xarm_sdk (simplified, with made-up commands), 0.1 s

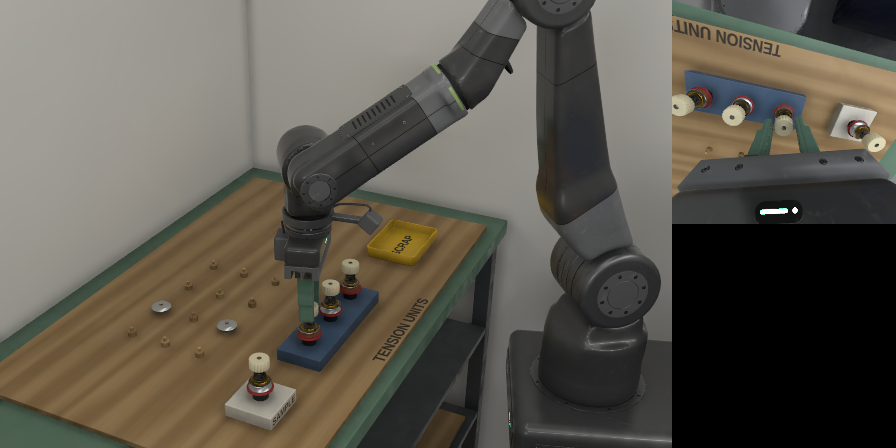R 469 64 92, 0 0 -100, 1 100 0, 32. Camera 285 1140 780, 12 -88 -46, -99 -14 0
arm.set_servo_cartesian([468.7, 64.0, 91.8, 179.8, 0.1, 179.5])
arm.set_gripper_position(247)

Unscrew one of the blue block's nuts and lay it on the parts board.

arm.set_servo_cartesian([468.3, 64.1, 91.3, 179.8, 0.1, 150.0])
